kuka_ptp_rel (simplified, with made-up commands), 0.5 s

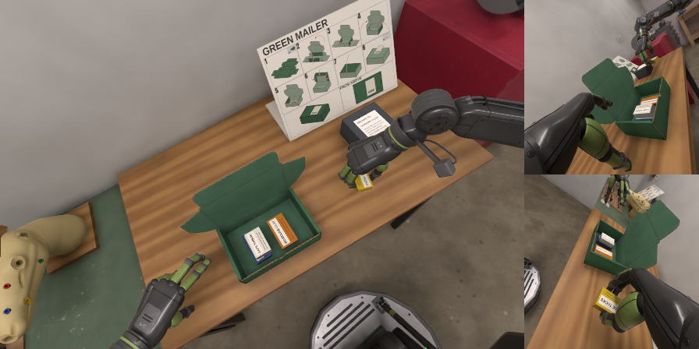R joints 45 60 -47 111 87 -65 -25, 433 -209 119, 0 1 -100, 43 90 1, 33, tips 15 21 124, 24 69 126, 7 69 125, -10 43 55, -22 42 50. L joints 22 66 -25 102 121 -47 -60, 467 245 154, 24 -43 -87, -43 75 -50, 96, tips 15 12 123, 24 -105 125, 7 -106 125, -10 -41 66, -21 -40 60. Torso joints 424. Base. Camera 291 74 729, 46 -15 -88, -58 -80 -17

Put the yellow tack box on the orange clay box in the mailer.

R: PTP_REL {A1 8.85, A2 -20.80, A3 -7.06, A4 -10.26, A5 -3.41, A6 -7.02, A7 -5.21}
R: GRIP(18.3)
L: PTP_REL {A1 -0.22, A2 0.12, A3 0.10, A4 0.17, A5 0.09, A6 0.13, A7 -0.08}
